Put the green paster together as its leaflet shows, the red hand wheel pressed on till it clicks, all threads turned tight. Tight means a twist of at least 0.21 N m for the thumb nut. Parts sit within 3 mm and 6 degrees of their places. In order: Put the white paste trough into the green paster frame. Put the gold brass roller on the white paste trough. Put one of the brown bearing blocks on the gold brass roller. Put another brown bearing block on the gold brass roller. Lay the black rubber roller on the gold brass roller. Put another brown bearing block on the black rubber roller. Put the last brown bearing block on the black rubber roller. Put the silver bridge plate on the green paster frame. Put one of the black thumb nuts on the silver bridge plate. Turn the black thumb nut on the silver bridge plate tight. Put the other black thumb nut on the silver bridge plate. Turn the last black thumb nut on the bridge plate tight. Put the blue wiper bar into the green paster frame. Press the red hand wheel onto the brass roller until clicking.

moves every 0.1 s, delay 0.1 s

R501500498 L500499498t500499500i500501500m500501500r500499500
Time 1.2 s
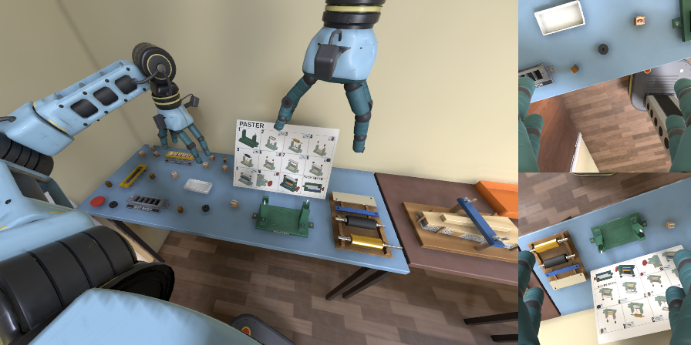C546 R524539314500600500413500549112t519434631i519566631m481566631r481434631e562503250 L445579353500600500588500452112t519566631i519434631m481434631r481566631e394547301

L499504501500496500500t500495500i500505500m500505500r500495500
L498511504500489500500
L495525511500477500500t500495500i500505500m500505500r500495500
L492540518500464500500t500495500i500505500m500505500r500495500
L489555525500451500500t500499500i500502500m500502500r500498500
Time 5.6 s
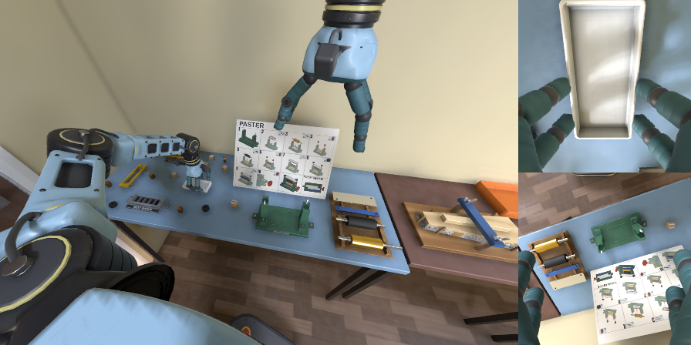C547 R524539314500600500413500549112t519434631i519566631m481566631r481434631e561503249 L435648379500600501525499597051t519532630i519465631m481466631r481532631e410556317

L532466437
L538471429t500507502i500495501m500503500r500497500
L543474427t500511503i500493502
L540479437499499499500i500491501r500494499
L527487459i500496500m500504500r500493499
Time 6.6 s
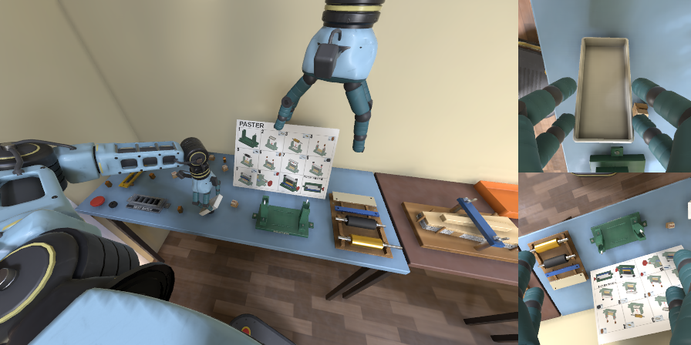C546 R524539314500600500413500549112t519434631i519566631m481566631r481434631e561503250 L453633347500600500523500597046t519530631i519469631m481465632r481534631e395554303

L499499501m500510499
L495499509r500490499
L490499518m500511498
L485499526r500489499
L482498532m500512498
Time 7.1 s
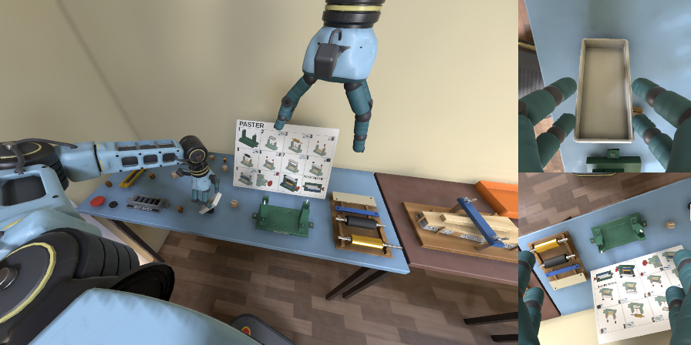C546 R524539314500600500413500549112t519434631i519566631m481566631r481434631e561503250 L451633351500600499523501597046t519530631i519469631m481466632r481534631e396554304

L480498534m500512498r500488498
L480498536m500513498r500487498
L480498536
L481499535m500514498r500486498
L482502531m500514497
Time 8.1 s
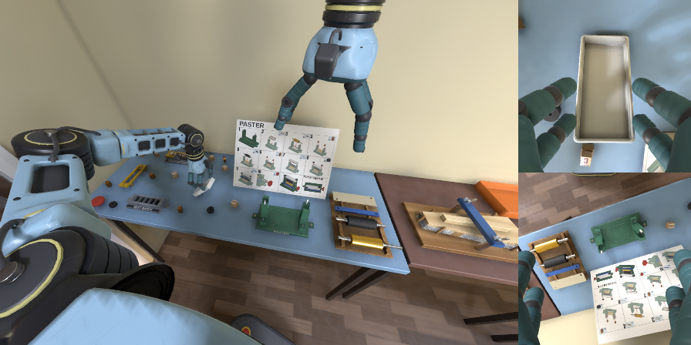C547 R524539314500600500413500549112t519434631i519566631m481566631r481434631e562503250 L442637373495600500523501597046t519530631i519469631m481467631r481534631e404554313

L522524494504500513500m500517496r500483496
L519524494504500513500r500482496
L515522495503500511500m500518496
L511519496503500509500m500519496r500482496
L508517497502500507500r500481496
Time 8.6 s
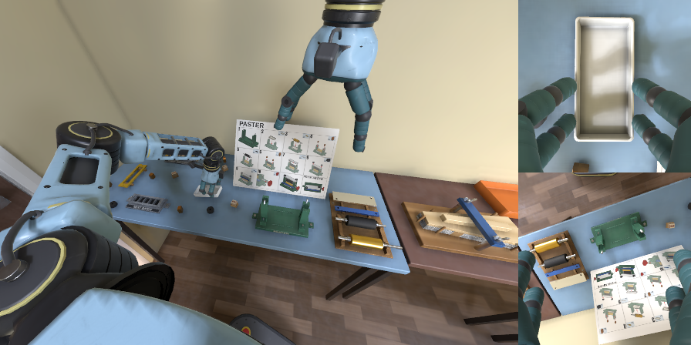C547 R524538314500600500413500549112t519434631i519566631m481566631r481434631e561503250 L449647371478597505523500597046t519530631i519469631m481466631r481533631e414554320

L506514497502500506500m500520496
L504509498r500480496
Lm500521495r500480495
hold
Lm500522495r500479495
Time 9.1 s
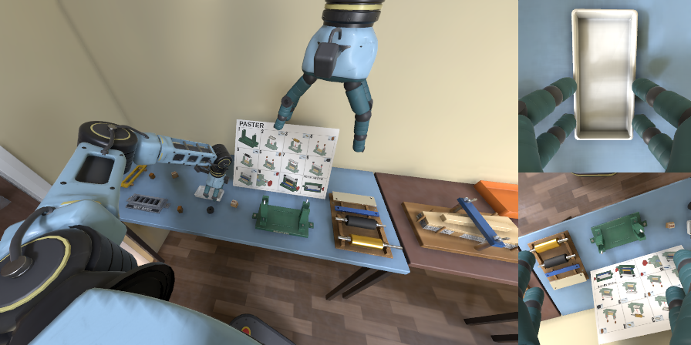C547 R524538314500600500413500549112t519434631i519566631m481566631r481434631e561503250 L450651371472596507523500597046t519530631i519469631m481466631r481533631e420556323

hold
Lt500503500i500497500m500520495r500481496
Lt500512500i500488500m500510498r500491498
Lm500509498r500493498
Lm500507499r500494499
Lm500506499r500496499
Lm500504499r500497500
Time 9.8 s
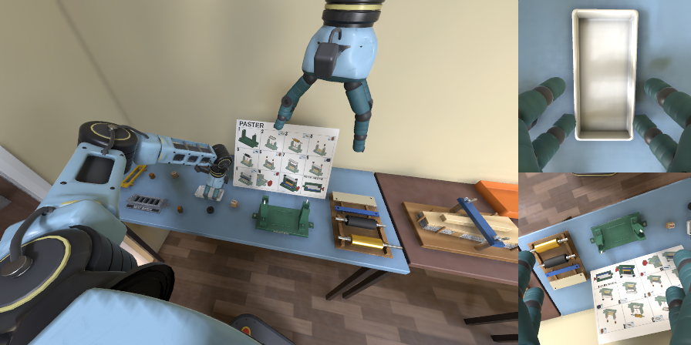C546 R524538314500600500413500549112t519434631i519566631m481566631r481434631e561503250 L450652371472596507523500597067t519541631i519459631m481466631r481534631e420556323

Lm500502499r500498500
Lm500500499r500499500
Lm500499500r500501500
Lm500498500r500502500
Lm500497501r500503500
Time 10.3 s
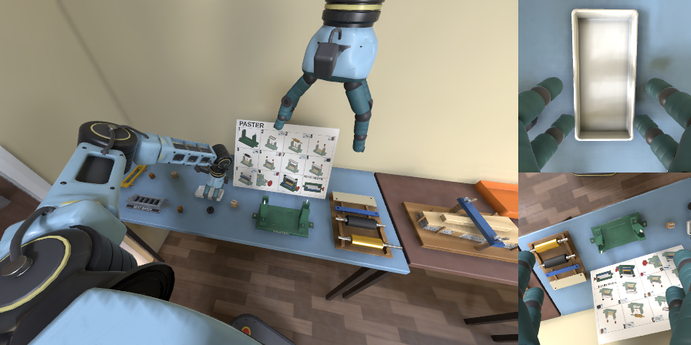C547 R524538314500600500413500549112t519434631i519566631m481566631r481434631e561503250 L450652371472596507523500597069t519542631i519457631m481465630r481536631e420556323

Lm500495501r500505500
Lm500494500r500506500
Lm500495500
hold
hold
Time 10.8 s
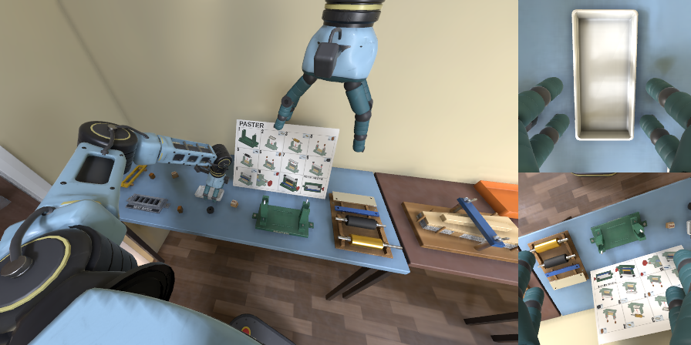C546 R524538314500600500413500549112t519434631i519566631m481566631r481434631e561503250 L450652371472596507523500597069t519542631i519457631m481458631r481542631e420556323

hold
L500500499499500497500
L499501500498500492500
L497503500496500486500
L496504500495500482500
L496504500496500481500
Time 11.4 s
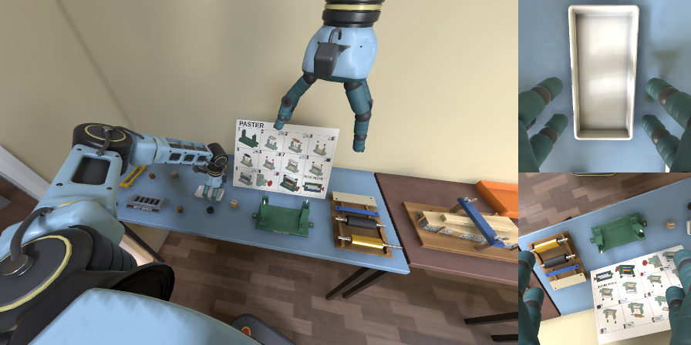C547 R524538314500600500413500549112t519434631i519566631m481566631r481434631e561503250 L450652371481598504523500597069t519542631i519457631m481458631r481542631e417557322

L497503501497500483500
L498502500498500488500
L500500500499500493500
L500499499
hold
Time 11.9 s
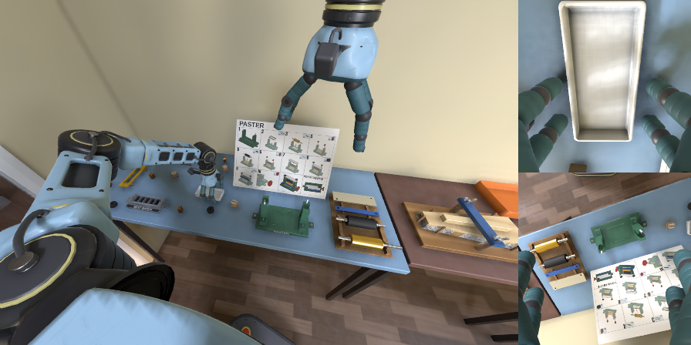C546 R524538314500600500413500549112t519434631i519566631m481566631r481434631e561503250 L450654372499600500523500597069t519542631i519457631m481458631r481542631e412558318

hold
L499500498t500498500i500502500m500502500r500497500
L497500497500499500500t500489500i500512500m500511500r500489500
Lt500489500r500489500
Lt500497500i500505500m500506500r500494500
Lt500493498i500511498m500512498r500488498
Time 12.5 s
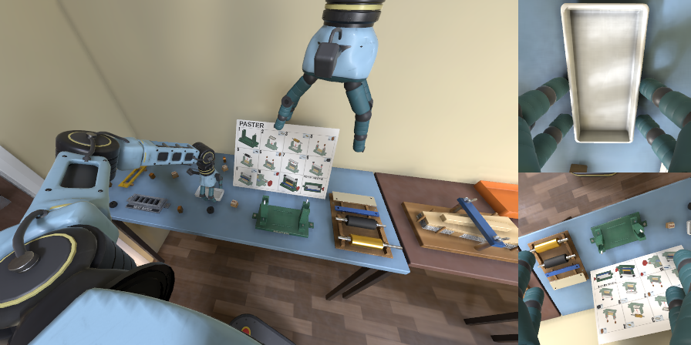C546 R524538314500600500413500549112t519434631i519566631m481566631r481434631e561503250 L449654371500600500522500597054t519534631i519465631m481465631r481535631e411558318

Lt500488497i500519496m500519496r500481496
Lt500487498i500520496m500520496r500479496
Lt500488498m500520496
Lr500481496
hold
L501491498t500489498
L502478496
L507465488
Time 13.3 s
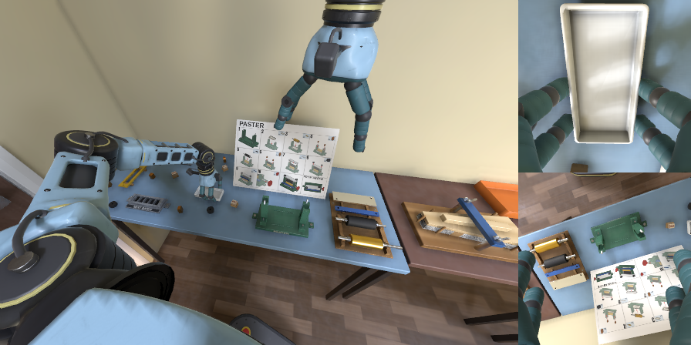C547 R524538314500600500413500549112t519434631i519566631m481566631r481434631e561503249 L449653371500600500522500597051t519533631i519466631m481466631r481533631e411558318

L515456476
L525453461
L533454448
L539455439
L542457434
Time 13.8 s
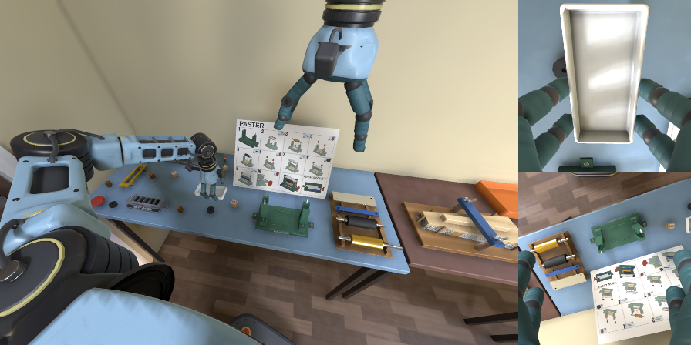C546 R524538314500600500413500549112t519434631i519566631m481566631r481434631e561503250 L457636359500600501522499598051t519533631i519466631m481466631r481533631e404554312

L544458433
L547461433
L553467436499499499500e518489515
L560476440e533486527
L568488447
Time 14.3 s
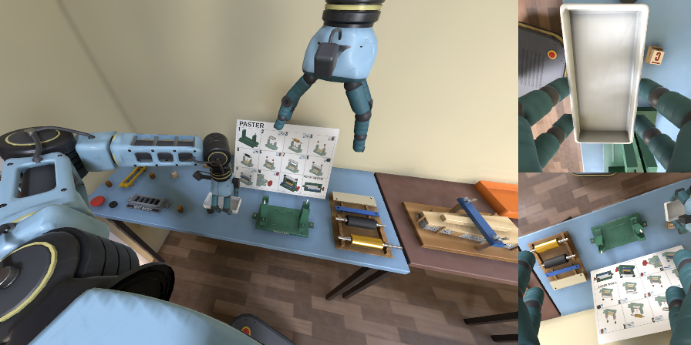C546 R524538314500600500413500549112t519434631i519566631m481566631r481434631e561503250 L473622336500600501522499598051t519533631i519466631m481466631r481533631e402552311

L575501456499499500500
L580512464
L583521471e589502534
L580525478e586507524
L573527486500499498500
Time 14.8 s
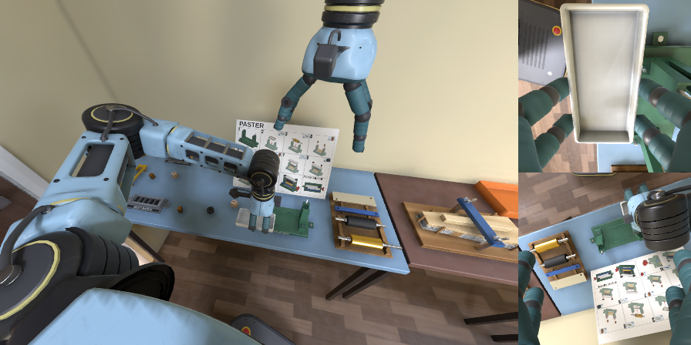C546 R524539314500600500413500549112t519434631i519566631m481566631r481434631e561503250 L504624319499600500521500598051t519533631i519466631m481466631r481533631e428548326

L558526496
L540523507
L523518512
hold
hold
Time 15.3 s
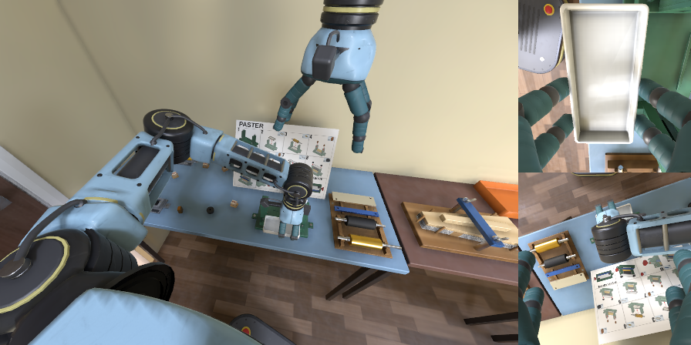C546 R524539314500600500413500549112t519434631i519566631m481566631r481434631e561503250 L523633319500600500520500598051t519533631i519466631m481466631r481533631e450553329

L502501501
hold
hold
L502505505
L504511512
L506517521
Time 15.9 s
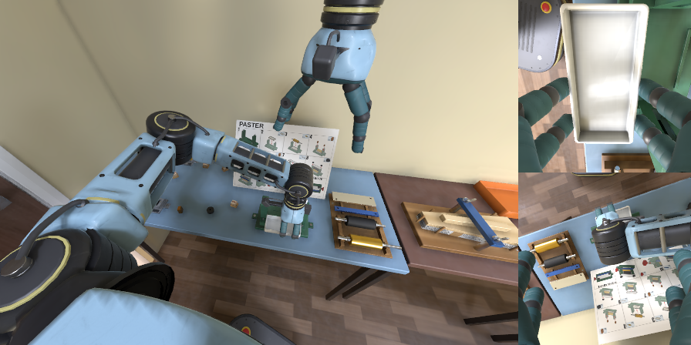C546 R524539314500600500413500549112t519434631i519566631m481566631r481434631e561503250 L523634320501600500520500598051t519533631i519466631m481466631r481533631e451554329

L506520527
L506521531
L506522533
L506522534r500487497
L507523532r500489497
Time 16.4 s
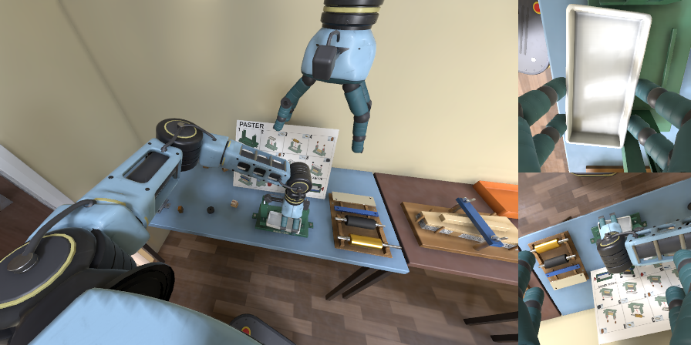C546 R524539314500600500413500549112t519434631i519566631m481566631r481434631e561503251 L526642330500600499521501598052t518530630i519463631m481457631r481525630e455559330

L508522526
L508520521
L509514517
hold
Lm500545498r500500501
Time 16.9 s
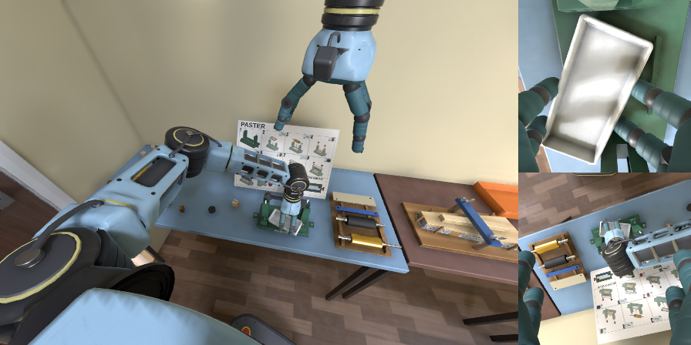C546 R524539315500600500413500549112t519434631i519566631m481566631r481434631e563504253 L527648336501600498525501597055t518528629i519456631m481441628r481515627e459563330

hold
hold
hold
L510500515504493500500
L512492518504492500500
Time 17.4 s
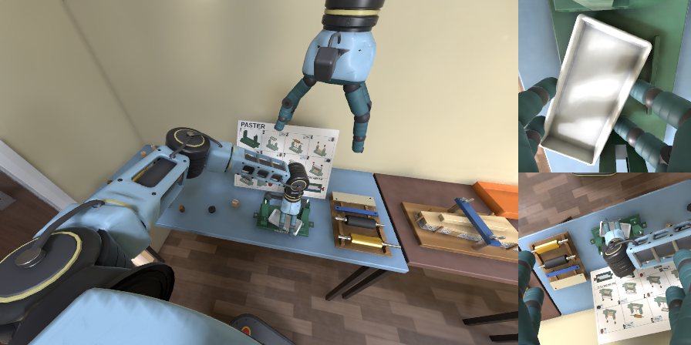C546 R525539315500600500413500549112t519434631i519566631m481566631r481434631e563504253 L527649337501600498525502597055t518527629i519455631m481440628r481515628e459564331

L513483519505490500500
L515476517
L514475505504489499500
L504502502500500500500
L505508502
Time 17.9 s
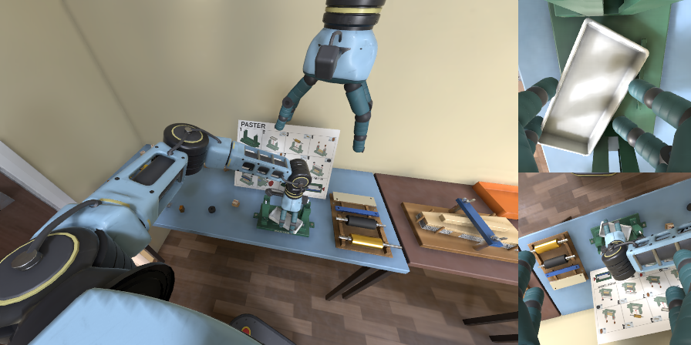C546 R525539315500600500413500549112t519434631i519566631m481566631r481434631e564504252 L527643338499600501523499597053t518525629i519456631m481437628r481515628e459560330

hold
Lr500498499
L507503505501495500500
Lt500509503i500504500m500525502r500514504
L509503501501488501500m500530501r500517505
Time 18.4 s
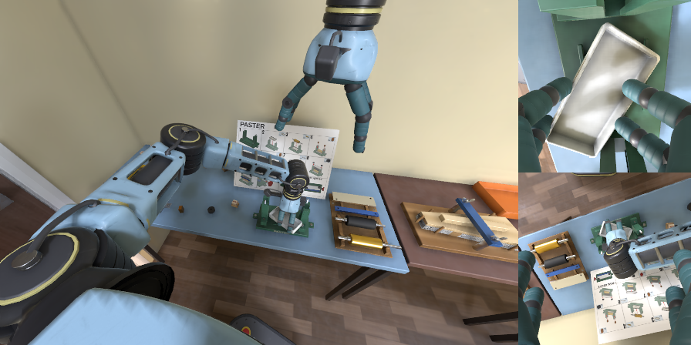C546 R525539315500600500413500549112t519434631i519566631m481566631r481434631e563504251 L526645336499600500528501596040t519522629i519466631m481445630r481517627e457561330

L510504494500479501500t500507502i500505500m500534500r500519505
L511503484500467500500i500506499m500539498r500511502
L513503476501456499500t500505501i500506499m500543497r500501500
L516502488501458499500t500506500i500506498m500545494r500497499
L517501510501467499500i500505499m500545492r500496499
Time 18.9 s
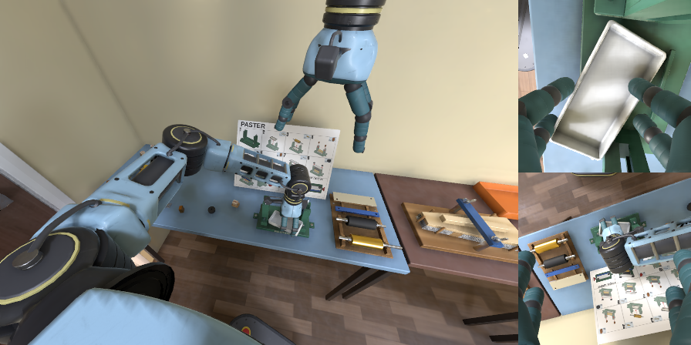C546 R525539315500600500413500549112t519434631i519566631m481566631r481434631e563504251 L526646331498600499503501600043t519527631i519468631m481451631r481535632e458562329

L516500533501479499500t499507500m500545490
L515501547t499507501m500548489
L502503504499500500500t499510502m500554488
Lm500555485
Lt499510501m500555484
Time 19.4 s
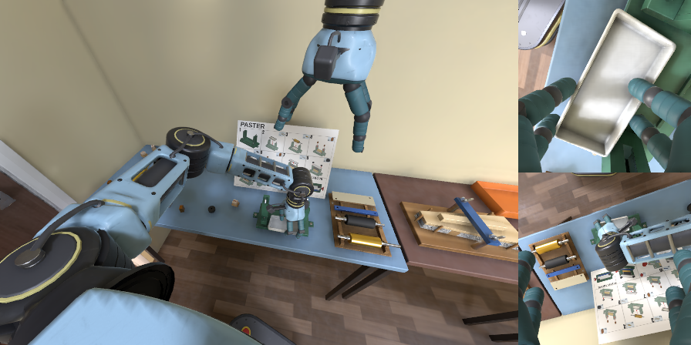C546 R524539315500600500413500548112t519434631i519566631m481566631r481434631e562504253 L527647330498600497483502599042t519528630i519469631m481452631r481531631e459563331

L503502508i500501500
Li500498500m500551484r500498500
L503501512i500497501r500496500
L504497518502495500500t500504501
L505492524503494500500r500494500
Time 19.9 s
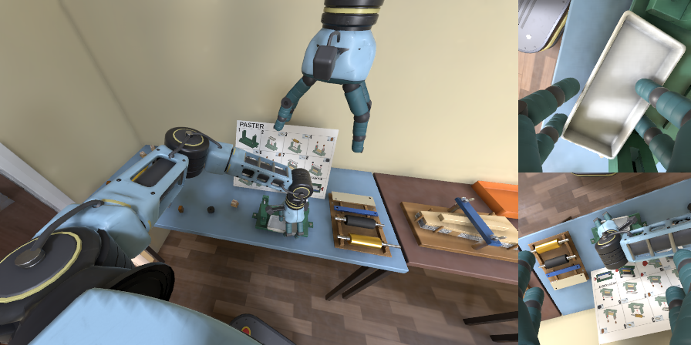C546 R524539315500600500413500549112t519434631i519566631m481566631r481434631e562504252 L526647328497600496485504599046t518533631i519471631m481459632r481534631e457563330

L506488530503492499500t500503501i500499500
L508484535504491498500t500503500r500495500
L510481539
L502503503499500500500r500499500
Lt500498500i500508500m500564487r500502500
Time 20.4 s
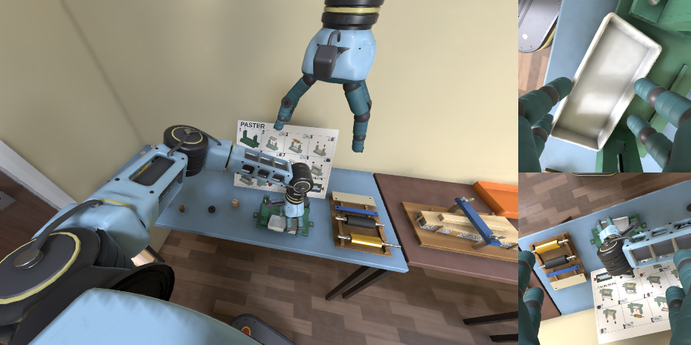C546 R524538315500600500413500548112t519434631i519566631m481566631r481434631e562504253 L526643333497600497484502599056t518534632i519462632m481443631r481529631e458562331

Li500511500
L502505504t500496500i500504500m500556484
hold
L500505505500494499500t500494500
L495507502498490496500t500492499
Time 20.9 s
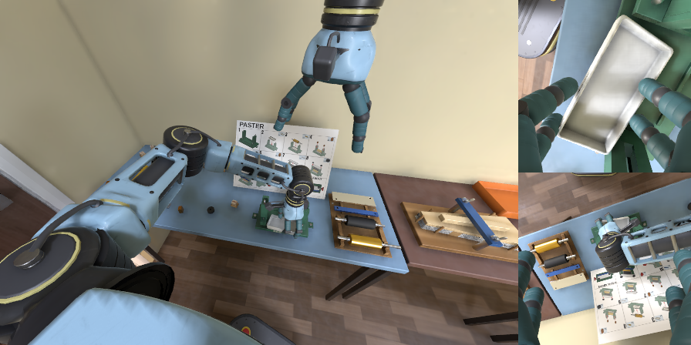C546 R524539315500600500413500549112t519434631i519566631m481566631r481434631e561504252 L525645329495600496489503599051t518536632i519470631m481454632r481532631e457562330

L491508505496488493500
L492504519496489494500t500499499r500494499
L496503533t500501500r500491499
L501503543i500499500r500489499
L504506547501494499500r500491499
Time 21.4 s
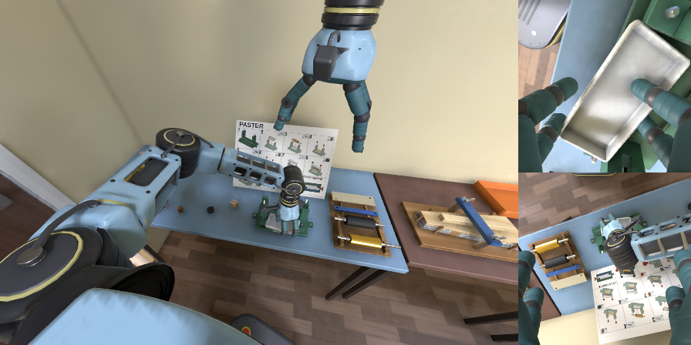C546 R524539315500600500413500549112t519434631i519566631m481566631r481434631e561504252 L523647329501600491482509598044t518530631i519470631m481454632r481535631e452564330

L505510543r500498500
L501503504499500500500t500506501i500503499r500502500
Lt500511502i500507499m500567488
Lt499513502i500509499m500567487
Lt499510502i500504500m500560485
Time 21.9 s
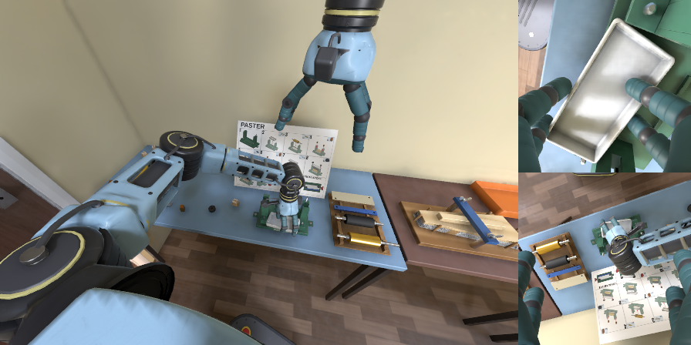C546 R525539316500600500413500549112t519434631i519566631m481566631r481434631e562505255 L524648333501600491486509599044t519526630i519467631m481447631r481529631e454566332

Lt499510502
Lt499510502
L500503511i500499500
L500500516500496500500r500498500
L500495522500495499500
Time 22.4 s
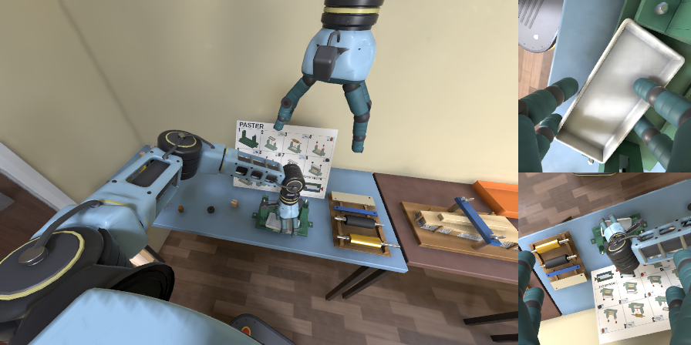C546 R524539315500600500413500549112t519434631i519566631m481566631r481434631e561504253 L523648331500599490486510599046t518532632i519470631m481453632r481533631e452565331

L500489528501494499500
L501484533t500506500r500497500
L502481535502493498500
L504482534502492498500r500499500
L501505504499500500500t500502499m500564486
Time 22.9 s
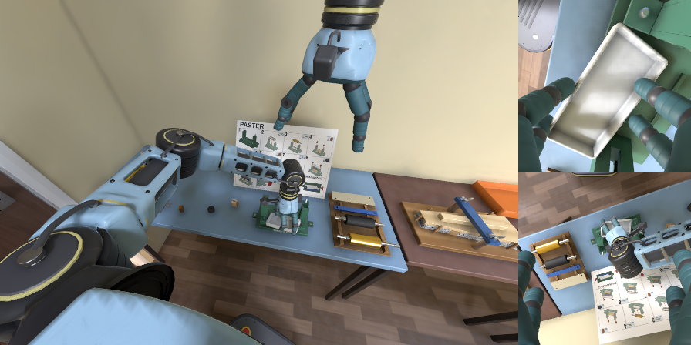C546 R524538315500600500413500549112t519434631i519566631m481566631r481434631e561504253 L523645333500599490486510598049t519532632i519468631m481445631r481531631e452564331

Lt500496499i500506499m500569486r500501500
Lt500494499i500508499
L501506505t500495500i500506500
Lt500493500m500561485
Lt500510500i500486500m500548492r500516500
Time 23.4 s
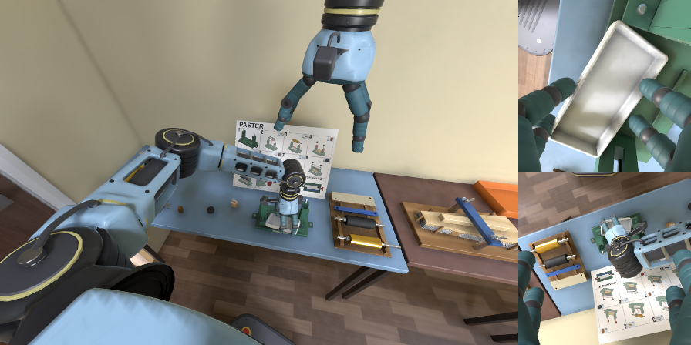C546 R524539315500600500413500549112t519434631i519566631m481566631r481434631e561504252 L522645331499599489490511599052t519537631i519469631m481447631r481531631e451564330

L499503507t500516500i500477500m500544495r500520500
L499502506t500519500m500543495r500518500
L499499505t500514499i500489500
L498497504t500508499
L498494503t500499500m500542495
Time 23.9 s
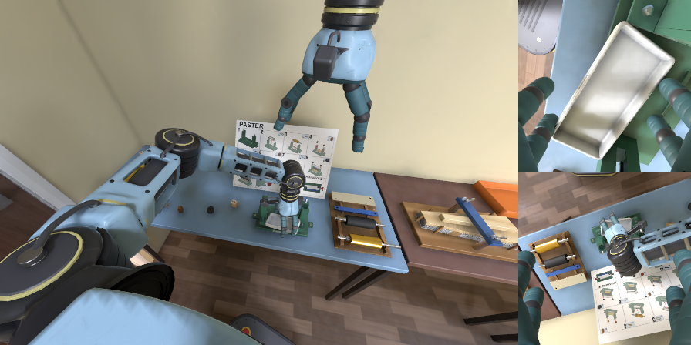C546 R524539315500600500413500549112t519434631i519566631m481566631r481434631e561504251 L522645330499599489488511599090t518555631i519449631m481450631r481549631e451564330

L498493503t500495501m500541495
L498491504t500494501m500539495
L499490504502500500500t500496500m500537494
L500487504504507499500m500535495
L501486504505514498500m500533495
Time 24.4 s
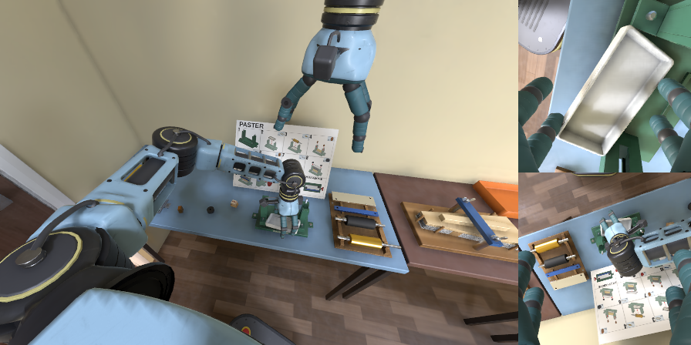C546 R524539315500600500413500549112t519434631i519566631m481566631r481434631e561504251 L522643329499599489488511599088t518553631i519449632m481454633r481551631e450563330

L502485503507520498500m500531495
L503485502508522498500m500527495
L503486502508522499500m500523496
L502489501506518500500m500516497
L501493500504512500500m500507499
